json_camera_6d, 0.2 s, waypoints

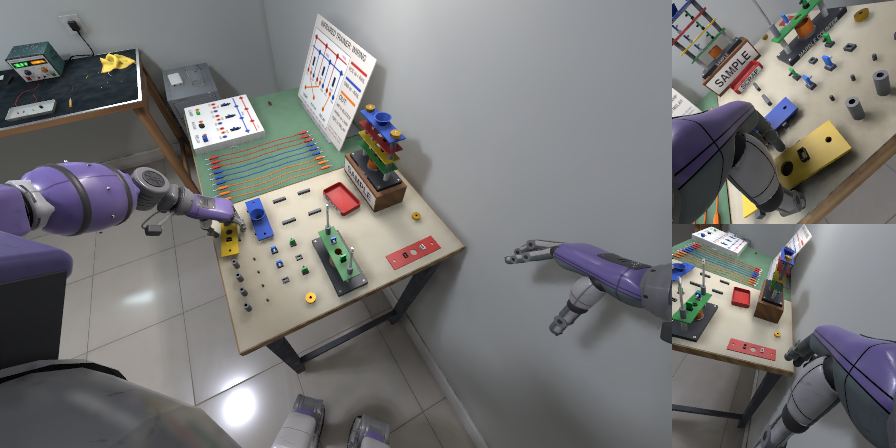R 322 108 420, -17 59 79, -16 -80 57, 96, tips 15 -12 123, 21 106 124, 4 106 125, -13 107 122. L -293 20 708, -2 52 85, -96 22 -16, 37, tips 15 -11 125, 15 -83 126, 6 -43 74, -10 -40 66. Base. Camera 606, 0 -58 -82
{"right": {"position": [0.322, 0.108, 0.420], "rotation": [-0.972, 0.030, -0.233, -0.162, -0.804, 0.573], "gripper": 0.096, "thumb": [0.015, -0.012, 0.123], "index": [0.021, 0.106, 0.124], "middle": [0.004, 0.106, 0.125], "ring": [-0.013, 0.107, 0.122]}, "left": {"position": [-0.293, 0.020, 0.708], "rotation": [0.267, 0.824, -0.499, -0.963, 0.217, -0.157], "gripper": 0.037, "thumb": [0.015, -0.011, 0.125], "index": [0.015, -0.083, 0.126], "middle": [0.006, -0.043, 0.074], "ring": [-0.010, -0.040, 0.066]}, "base": [0.000, 0.000, 0.000]}

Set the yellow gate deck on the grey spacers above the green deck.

{"right": {"position": [0.322, 0.108, 0.420], "rotation": [-0.972, 0.030, -0.233, -0.162, -0.804, 0.573], "gripper": 0.096, "thumb": [0.015, -0.012, 0.123], "index": [0.021, 0.106, 0.124], "middle": [0.004, 0.106, 0.125], "ring": [-0.013, 0.107, 0.122]}, "left": {"position": [-0.293, 0.019, 0.707], "rotation": [0.263, 0.825, -0.500, -0.965, 0.214, -0.154], "gripper": 0.031, "thumb": [0.015, -0.015, 0.125], "index": [0.015, -0.079, 0.126], "middle": [0.006, -0.043, 0.074], "ring": [-0.010, -0.041, 0.065]}, "base": [0.000, 0.000, 0.000]}
